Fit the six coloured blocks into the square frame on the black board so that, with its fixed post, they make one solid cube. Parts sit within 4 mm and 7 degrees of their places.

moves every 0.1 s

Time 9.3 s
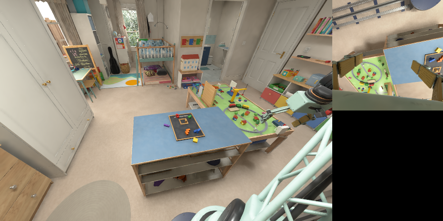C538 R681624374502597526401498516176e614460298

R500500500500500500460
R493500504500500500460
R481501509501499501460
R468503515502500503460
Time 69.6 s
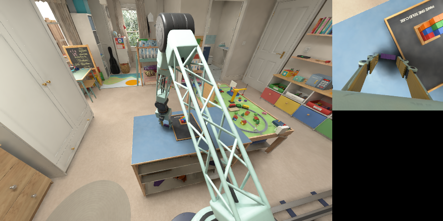C538 R504695440510597524592500462073e511506373

R500500500500500500460
R500500500500500500460
R500500500500500500460
R500500500500500500490
R500500500500500500490
R500500500500500500490
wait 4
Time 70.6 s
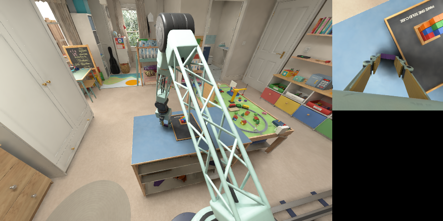C538 R504695440509597524592500462056e511506373

R501488500
R503475501501502500500
R511463504502508500500
R521460510503516500500
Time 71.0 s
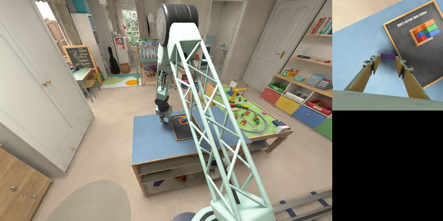C538 R506686441510596526591502458056e514500368

R532463514502524499500
R540469517501530499500
R543479520500533499500
R544485519500534500500
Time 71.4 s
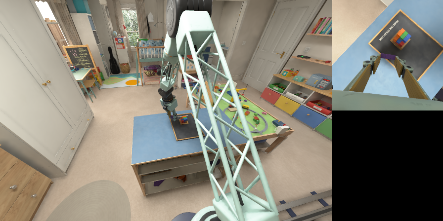C538 R521673447519596521567503425056e522494366

R542493519500533500500
R539500518499530500500
R532509515499525499500
R524515510498519499500
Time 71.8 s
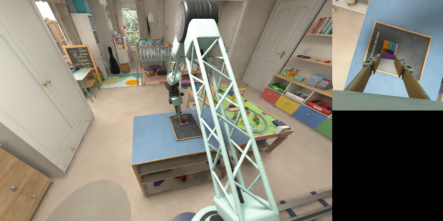C538 R537672454524597508528501404056e530500373

R513517506500510499500
R506514503500504499500
R501507501
R500503500
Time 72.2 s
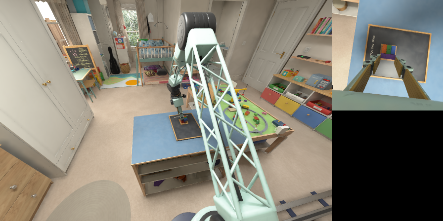C538 R541678456526596505519500402056e531505377

hold
hold
hold
R500501500
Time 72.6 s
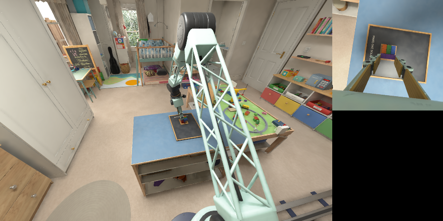C538 R541678456526596505519500402056e531505377

R500504500
R500505500
R500505500
R500504500
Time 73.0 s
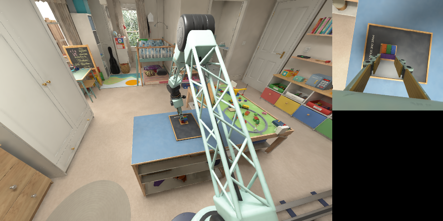C538 R541680456526596505519500402056e531507378

R500505500501500501500
R501505500
R501504500
R500504500
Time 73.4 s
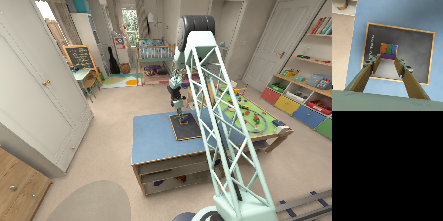C538 R541682456525597506519501402056e532507379

R500505500
R500505500
R500505500
hold
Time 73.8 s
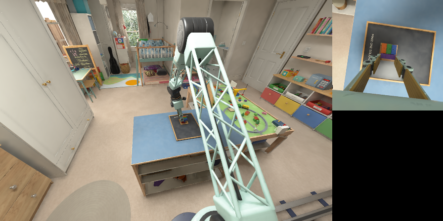C538 R541684456525597506519501402056e531509380

hold
hold
R500500500500500500515
hold
hold
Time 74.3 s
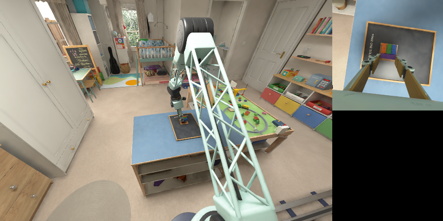C538 R541684456525597506519501402067e531509380

hold
hold
hold
R498492500500500500540
R495482499500500500540
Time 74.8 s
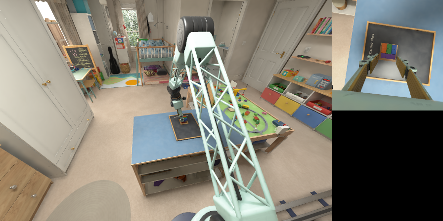C538 R540682456525597506519501402077e531508379

R492470498500500500540
R491465498500500500540
R492465498499500500540
R492469499499500500540
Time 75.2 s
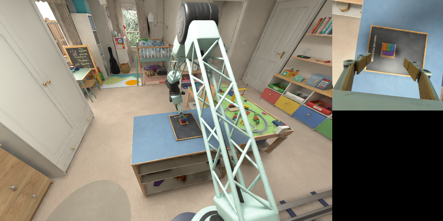C538 R537668455525597506519501402134e530500373

R494477499499500500540
R496484499500500500535
R498493499
hold
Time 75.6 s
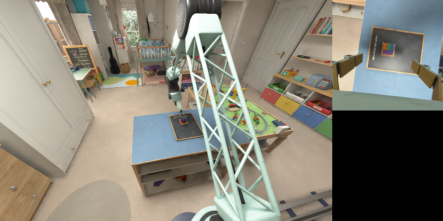C538 R535662455525597506519501402176e530495369

hold
hold
hold
hold
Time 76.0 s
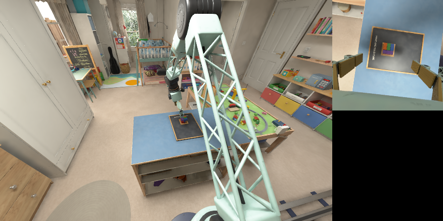C538 R535662455525597506519501402176e530495369

hold
hold
hold
hold
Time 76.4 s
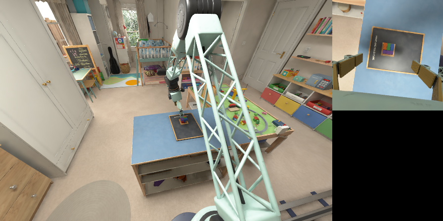C538 R535662455525597506519501402176e530495369

done
